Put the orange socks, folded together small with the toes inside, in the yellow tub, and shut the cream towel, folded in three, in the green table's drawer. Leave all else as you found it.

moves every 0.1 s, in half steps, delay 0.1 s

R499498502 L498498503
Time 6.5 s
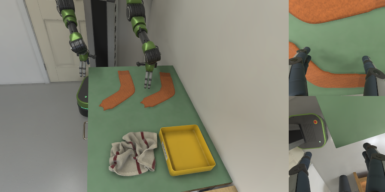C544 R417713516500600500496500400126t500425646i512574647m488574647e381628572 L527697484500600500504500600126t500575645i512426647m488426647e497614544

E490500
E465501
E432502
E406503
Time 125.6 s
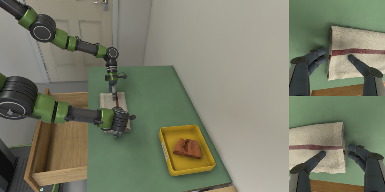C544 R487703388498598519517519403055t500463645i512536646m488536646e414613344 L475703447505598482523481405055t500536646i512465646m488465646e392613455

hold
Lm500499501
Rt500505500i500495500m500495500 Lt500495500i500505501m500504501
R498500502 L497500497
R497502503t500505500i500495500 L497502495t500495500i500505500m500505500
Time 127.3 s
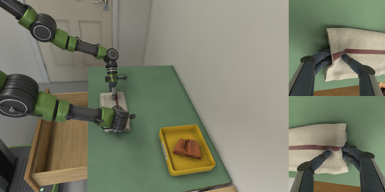C544 R487703390498598519517519403026t500477646i512519647m488521647e416612345 L476704444506598482523481405021t500520646i512483647m488481647e393612454

Rt500501499i500494500 L495502497i500506500m500506500
R495502503i500494500m500494500 Lt500500499i500506499
R495502503i500494500m500494500 L495502495500500500500i500507499m500506499
R495502503i500493500m500494500 L495502495i500507499m500506499
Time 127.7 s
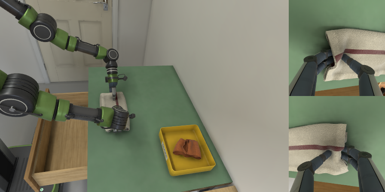C544 R487704390498598519517519403020t500478646i512514647m488516647e416612346 L476704444506598482523481405015t500520646i512488647m488487647e394611454

R495502503i500493499m500494499 L495502493m500506500
R495500505i500492499m500493499 L497500495i500506500m500505500
R495494503i500492499m500494499 L497494495i500506499m500506499
R493484503i500493499m500494500 L497484497t500500501i500507499m500507499
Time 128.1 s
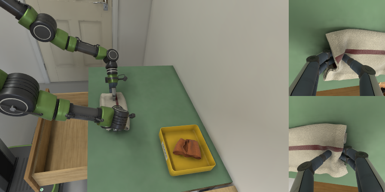C544 R487704391498598519517519403015t500478645i512509648m488510647e416611346 L476704443506598482523481405012t500520645i512492647m488491647e394611454

R494474501i500493499m500494500 L495472497
R494464499t500501500m500494500 L494462499t500499500m500506500
R496456499i500497499m500496499 L494456499t500491497i500507497m500506497
R496458499t500514495i500489494m500489494 L496460499t500478491i500516492m500515492
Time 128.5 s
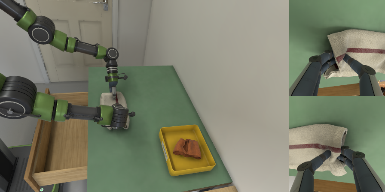C544 R486701391498598519517519403010t500477646i512504648m488505648e412615345 L476701443506598482523481405010t500522647i512496648m488495647e390615453

R496470499t500526488i500481489m500481489 L496472499t500468483i500524485m500523486
Rt500532483i500476485m500476485 Lt500467482i500526484m500523486
hold
Rm500479487 Lt500470484
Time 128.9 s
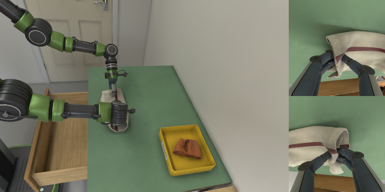C544 R486695391498598519517519403001t500482644i512500645m488501645e410617345 L475696443506598482523481405002t500517644i512499646m488498646e388617452

Rt500528485i500478487
hold
hold
L496496499
R496498499 L496496499
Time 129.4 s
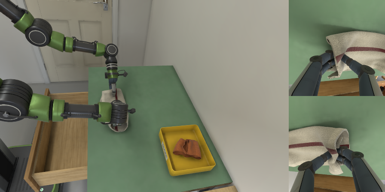C544 R486695391498598519517519403001t500482644i512499645m488501645e410617345 L476696443506598482523481405002t500517644i512499646m488498646e387617452

hold
R496496499
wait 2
R496498499
hold
R484494497 L484492497
R465484491 L465484491
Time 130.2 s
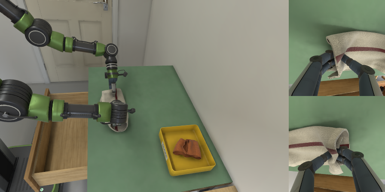C544 R486695391498598519517519403001t500482644i512499645m488501645e409618345 L475695443506598482523481405002t500517644i512499646m488498646e387617452

R438472483 L438472483
R417462476 L415462476502500500500
R400460472498500502500 L398460472
R392464471 L392462469
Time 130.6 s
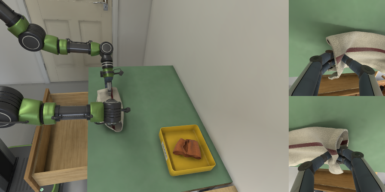C544 R480693390498598519517519403001t500482644i512499645m488501645e399625342 L470693442506598482523481405002t500517644i512499646m488498646e376625450

R388474470496500501500 L386472468502500502500
R384484467 L384484467
R378496466 L376496465502500502500
R371504464498500502500 L371504464502502502500i500524485
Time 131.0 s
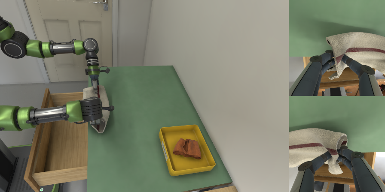C544 R460687384498598517517517403001t500482644i512499645m488501645e380633338 L450687436506598484524483404002t500517644i512499646m488498646e357634445

R367514463 L367514461503502503500
R367524463496500501500 L367524461
R376542465 L376542465
R390564470 L390562470502500500500
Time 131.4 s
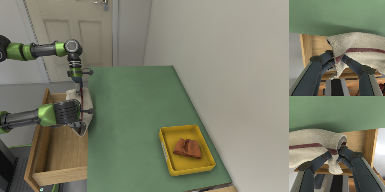C544 R439689378498599516517516403001t500482644i512499645m488501645e358638333 L428689430504599485523485404002t500517644i512499646m488498646e336638441

R413586475498500502500 L413584475t500471484
R438604483 L438604483502500502500
R465616491 L463616490
R485622495 L482624496
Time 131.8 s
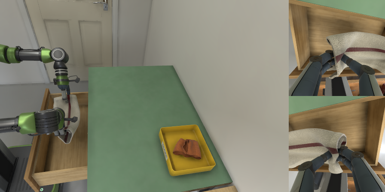C544 R423702374498599514517515402001t500482644i512500645m488501645e344637330 L412701426504599486523486404002t500517644i512499646m488498646e321637438

R498622500 L496622499
R502618500 L502618500
R502604500 L504604501
R500586498 L502586500
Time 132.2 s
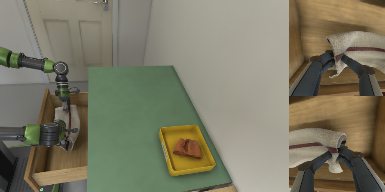C544 R422722374497599514516515402001t500482644i512500645m488501645e348638330 L411722425503599486524486404002t500517644i512499646m488498646e325638439

R500570498 L500570500
R500560500 L498560500
R498558500 L498558500
R500556500 L500556500
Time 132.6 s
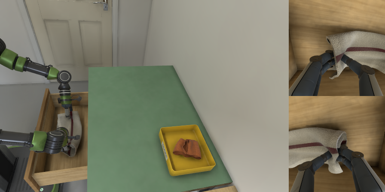C544 R422736373497599514517514402001t500482644i512500645m488501645e355638332 L411736425503599486524486404002t500517644i512499646m488498646e332638440

R500552500 L500552500
R500546500 L500546502
R498534500 L498534500
hold
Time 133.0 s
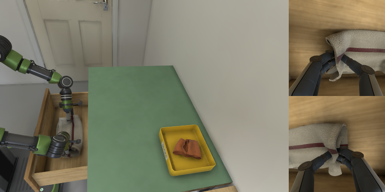C544 R422745374497599514517514402001t500482644i512500645m488501645e362637334 L411745425503599486524486404002t500517644i512499646m488498646e339637441

hold
L498500500
hold
hold
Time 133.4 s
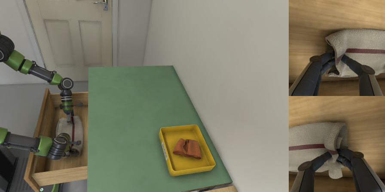C544 R422747374497599514517514402001t500482644i512500645m488501645e364637334 L411747425503599486524486404001t500517644i512499646m488498646e341637441

hold
hold
L500500500
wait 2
L500500500
hold
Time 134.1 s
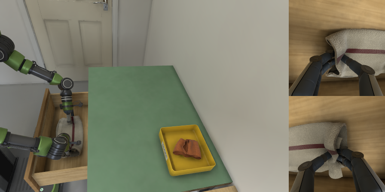C544 R422747374497599514517514402001t500482644i512500645m488501645e364637334 L411747425503599486524486404001t500517644i512499646m488498646e342637441

hold
hold
R499498494t500527486i500479488m500480488 L497498505t500472485i500523486m500521487
R501496488t500518492i500492494m500492494 L496496511t500482492i500511493m500509494
R501494484t500501499i500514500m500513500 L495494515t500500499i500489499m500488500
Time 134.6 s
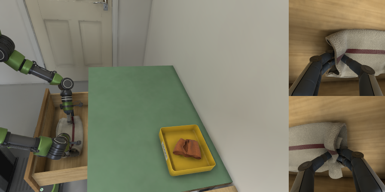C544 R422747373497599514517514402001t500482644i512500645m488501645e364637334 L412747426503599486524486404001t500517644i512499646m488498645e342637441

R504492482t500490501i500526501m500524501 L494492517t500511501i500475500m500477501
R504488482t500487502i500527501m500527501 L494488519t500514502i500474500m500474501
R504484482t500487502i500521501m500521501 L496480520t500514502i500478501m500479501
R501472484t500494501i500509500m500509500 L494468517t500506501i500491500m500490500
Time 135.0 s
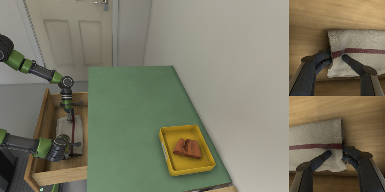C544 R423746371497599514517514402027t500476644i512519646m488520646e363637333 L411746428503599486524486404027t500524645i512480646m488481646e340637441

R501458484t500499500m500502500 L495456515t500501500m500498500
R499448485m500499500 L494446511i500501500
R498440489 L494438507
R493428494 L491424502t500499500
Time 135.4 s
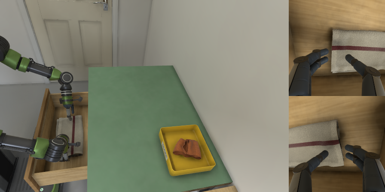C544 R423740368498599514516514402042t500470645i512528646m488529646e358638332 L410740431503599486524486404042t500530646i512471646m488471647e335638441

R490412498 L488406497
R486390499 L487382495
R481372502 L483364492
R471362504498498498500 L479354502502498500500
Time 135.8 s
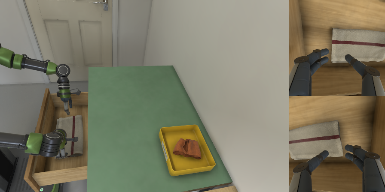C544 R422727367498599514516514402041t500470645i512528646m488528646e349638331 L409725431503599486524486404041t500529645i512472646m488472647e326638439

R457362509498496498500 L472352515502496500500
R430378520497490493500 L465360540506490501500
R408402529496486489500 L460372563507486504500
R392436536495484485500 L453392588511482504500
